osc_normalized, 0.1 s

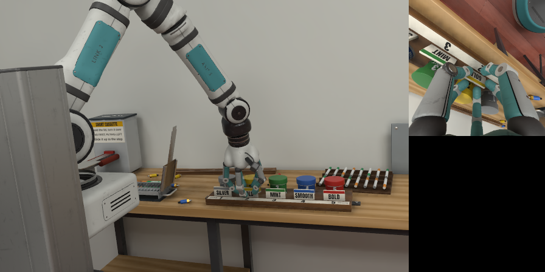R 500 -257 50, 26 1 -97, 28 96 8, 36, tips 0 -26 147, 25 -8 147, 15 21 147, -15 21 146, -24 -8 146. Base. Camera -590 -599 427, 91 38 -18, 37 -92 -9

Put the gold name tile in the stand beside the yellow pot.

[-0.003, -0.006, 0.052, -0.001, 0.001, -0.012, 0.54, 0.000, 0.000, 0.000, 0.000, 0.000, 0.000, 0.000, 0.000, 0.000, 0.000, 0.000, 0.000, 0.000, 0.000, 0.000, 0.000, 0.000, 0.000]
